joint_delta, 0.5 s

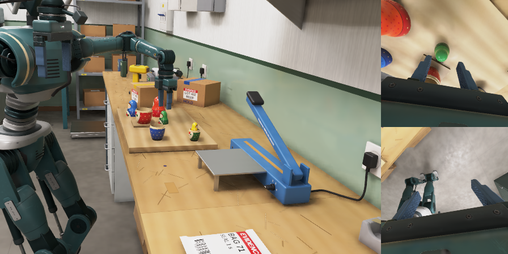R joints 7 120 19 113 -52 100 -151, 312 -365 1222, 0 0 -100, 0 -100 0, 110. L joints 103 62 -107 105 -86 82 -93, 445 311 989, 0 0 -100, 71 -71 0, 55. Torso joints 429. Base. Camera 813 -1259 1373, -15 95 -28, 98 17 5

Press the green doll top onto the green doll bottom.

R499501501500500500500500 L485511495506488488496500 B500500500
